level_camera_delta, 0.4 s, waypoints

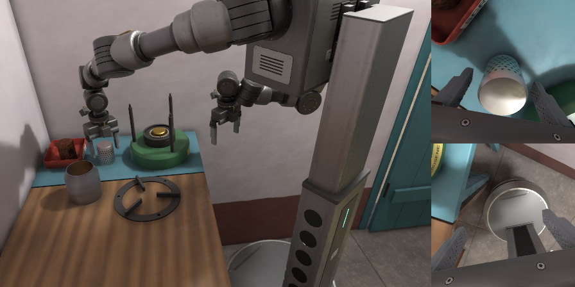R 49 661 1084, 0 100 0, 71 0 71, 110. L -395 706 1042, 0 100 0, 74 0 67, 85. Base. Camera 756, 1 54 84, 100 -2 0

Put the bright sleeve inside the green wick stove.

R501500500 L500500500500500500463 B500500499
